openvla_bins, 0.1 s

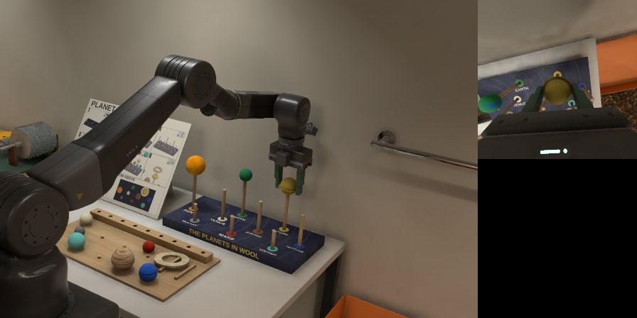R 137 76 1520, -2 92 40, 77 27 -58, 57. Base. Camera 731, 7 -94 -34

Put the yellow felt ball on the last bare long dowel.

128 128 128 128 128 128 163 128 128 128
